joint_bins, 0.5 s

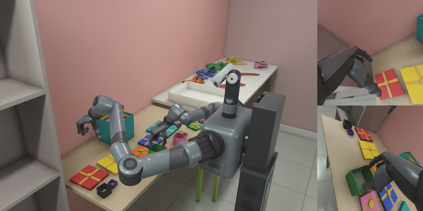R joints 42 53 -53 141 40 -76 47, 437 -9 846, 1 1 -100, 77 64 2, 32, tips 17 13 124, 26 79 125, 6 44 75, -13 40 67. L joints 53 68 -31 106 57 -89 53, 640 301 993, 0 0 -100, -97 -23 0, 62, tips 14 14 121, 27 -85 126, 6 -44 75, -13 -40 67. Torso joints 518. Base. Camera -288 1114 1698, 49 -77 -42, -84 -54 1

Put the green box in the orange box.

124 128 126 125 126 134 125 86 128 128 128 128 128 128 128 128 128 128 128 128 128 128 128 128 128 128 128 167 128 128 128 128 128 128 128 128 128 128 128 128 128 128 128 128
